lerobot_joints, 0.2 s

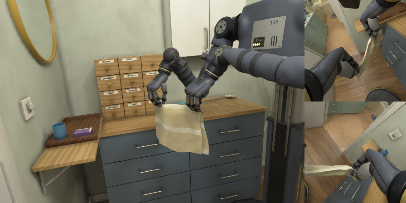R joints 16 16 -4 121 14 -104 9, 489 -243 190, -10 -3 -99, 99 3 -10, 3, tips 14 30 125, 17 47 124, 3 48 126, -12 47 121, -28 49 109. L joints 59 15 -81 114 33 -81 86, 415 -103 192, -15 -26 -95, -97 24 8, 2, tips 14 -32 125, 17 -50 125, 4 -48 124, -12 -47 121, -28 -48 109. Torso joints 882. Base. Camera 912 457 419, -47 -85 -25, -86 50 -9
{"right_j1.pos": 16.2, "right_j2.pos": 15.9, "right_j3.pos": -4.3, "right_j4.pos": 120.7, "right_j5.pos": 14.4, "right_j6.pos": -103.7, "right_j7.pos": 9.4, "right_grip.pos": 3, "right_thumb_x.pos": 14.2, "right_thumb_y.pos": 29.8, "right_thumb_z.pos": 125.2, "right_index_x.pos": 17.4, "right_index_y.pos": 47.5, "right_index_z.pos": 124.4, "right_middle_x.pos": 3.0, "right_middle_y.pos": 47.6, "right_middle_z.pos": 125.6, "right_ring_x.pos": -12.4, "right_ring_y.pos": 47.2, "right_ring_z.pos": 121.5, "right_little_x.pos": -27.8, "right_little_y.pos": 48.6, "right_little_z.pos": 109.4, "left_j1.pos": 59.4, "left_j2.pos": 15.1, "left_j3.pos": -81.4, "left_j4.pos": 114.1, "left_j5.pos": 33.1, "left_j6.pos": -81.4, "left_j7.pos": 85.6, "left_grip.pos": 2, "left_thumb_x.pos": 14.4, "left_thumb_y.pos": -32.3, "left_thumb_z.pos": 124.9, "left_index_x.pos": 16.9, "left_index_y.pos": -50.0, "left_index_z.pos": 125.1, "left_middle_x.pos": 3.8, "left_middle_y.pos": -47.9, "left_middle_z.pos": 123.7, "left_ring_x.pos": -11.7, "left_ring_y.pos": -46.6, "left_ring_z.pos": 120.9, "left_little_x.pos": -27.9, "left_little_y.pos": -48.5, "left_little_z.pos": 109.4, "t1.pos": 881.6, "forward.pos": 0.0, "left.pos": 0.0, "turn_left.pos": 0.0}

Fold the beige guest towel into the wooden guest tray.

{"right_j1.pos": 16.4, "right_j2.pos": 16.0, "right_j3.pos": -4.1, "right_j4.pos": 120.1, "right_j5.pos": 14.6, "right_j6.pos": -103.4, "right_j7.pos": 9.0, "right_grip.pos": 0, "right_thumb_x.pos": 17.3, "right_thumb_y.pos": 55.2, "right_thumb_z.pos": 116.6, "right_index_x.pos": 19.3, "right_index_y.pos": 36.2, "right_index_z.pos": 120.0, "right_middle_x.pos": 4.4, "right_middle_y.pos": 41.6, "right_middle_z.pos": 122.1, "right_ring_x.pos": -12.3, "right_ring_y.pos": 47.4, "right_ring_z.pos": 121.3, "right_little_x.pos": -27.7, "right_little_y.pos": 48.6, "right_little_z.pos": 109.4, "left_j1.pos": 59.4, "left_j2.pos": 14.9, "left_j3.pos": -81.4, "left_j4.pos": 113.6, "left_j5.pos": 33.3, "left_j6.pos": -81.5, "left_j7.pos": 85.5, "left_grip.pos": 0, "left_thumb_x.pos": 17.5, "left_thumb_y.pos": -56.0, "left_thumb_z.pos": 116.5, "left_index_x.pos": 19.2, "left_index_y.pos": -36.1, "left_index_z.pos": 120.0, "left_middle_x.pos": 4.3, "left_middle_y.pos": -45.5, "left_middle_z.pos": 122.3, "left_ring_x.pos": -11.7, "left_ring_y.pos": -46.5, "left_ring_z.pos": 120.8, "left_little_x.pos": -27.8, "left_little_y.pos": -48.4, "left_little_z.pos": 109.4, "t1.pos": 881.7, "forward.pos": 49.2, "left.pos": -1.8, "turn_left.pos": -4.6}
